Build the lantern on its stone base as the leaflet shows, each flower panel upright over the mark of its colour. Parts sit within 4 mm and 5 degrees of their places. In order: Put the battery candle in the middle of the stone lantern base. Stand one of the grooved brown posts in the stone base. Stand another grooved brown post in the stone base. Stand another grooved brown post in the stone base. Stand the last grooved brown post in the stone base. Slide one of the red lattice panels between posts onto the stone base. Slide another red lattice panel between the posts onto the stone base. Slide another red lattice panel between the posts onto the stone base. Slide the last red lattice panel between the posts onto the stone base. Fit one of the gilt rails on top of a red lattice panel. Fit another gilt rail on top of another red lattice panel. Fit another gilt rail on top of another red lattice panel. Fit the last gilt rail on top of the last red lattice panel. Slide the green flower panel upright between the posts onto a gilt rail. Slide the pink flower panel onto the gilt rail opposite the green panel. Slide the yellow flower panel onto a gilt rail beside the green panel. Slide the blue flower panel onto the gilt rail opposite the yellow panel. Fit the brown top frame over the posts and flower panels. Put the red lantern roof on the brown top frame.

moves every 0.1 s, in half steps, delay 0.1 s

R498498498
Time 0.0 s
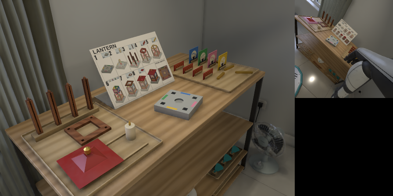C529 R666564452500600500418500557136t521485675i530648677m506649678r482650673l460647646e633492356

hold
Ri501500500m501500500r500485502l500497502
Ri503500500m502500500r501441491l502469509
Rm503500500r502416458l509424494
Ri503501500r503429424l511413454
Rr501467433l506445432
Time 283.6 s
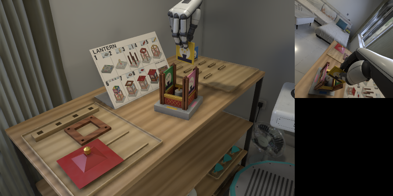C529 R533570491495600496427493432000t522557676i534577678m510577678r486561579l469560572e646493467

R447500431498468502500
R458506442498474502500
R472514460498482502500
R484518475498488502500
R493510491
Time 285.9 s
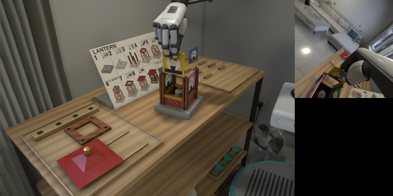C529 R520576475495600493447491416000t522557676i534577678m510576678r486561579l469560572e631498471

R502508500
R502508502
R502508500
R504508500
R504506500
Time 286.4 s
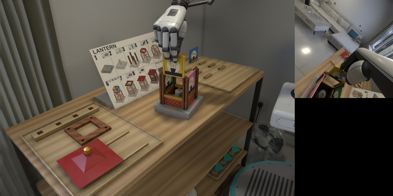C529 R520578475495600493447491416000t522557676i534577678m510576678r486561579l469560572e630498471

hold
hold
hold
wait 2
R502518500
R502538500
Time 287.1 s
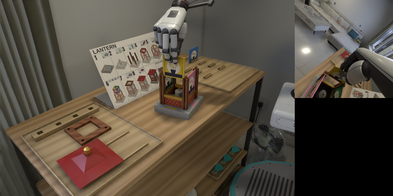C529 R520581475495600493447491416000t522557676i534577678m510576678r486561579l469560572e630498471

R504556502500498500500
R504562502
R502564500
R502558500
R504542500
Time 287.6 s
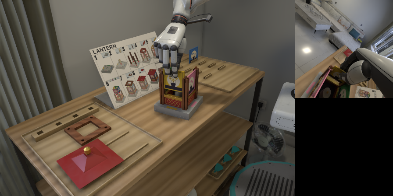C529 R520598475496600493448491415000t522557676i534577678m510576678r486561579l469560572e625500473

R504528500
R504512502
R504502500500498500500
hold
R502500500500500500500
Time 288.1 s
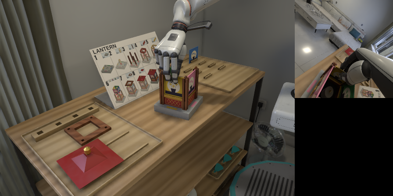C529 R520602475496600493448491415000t522557676i534577678m510576678r486561579l469560572e624501474

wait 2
Rt501513496i499493498m499493497
Rt500504499i500498499m500498499
Rt500499500i500501500m500501500
Rt500499500
Rt500498500i499502500m500502500
Rt500498500i500503500m500502500
Rt500495500i500506500m500507500r500499502l500499502
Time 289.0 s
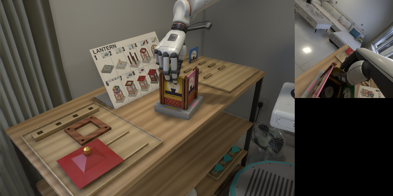C529 R520602475496600493448491415003t521554677i533579678m510578678r486561579l469560572e624501474

Rt500492500i500508500m500509500
Rr500497508l501497507
Rm499503500r500498506l502496506
Rr500496506l501498507
Rr500497505l501499506
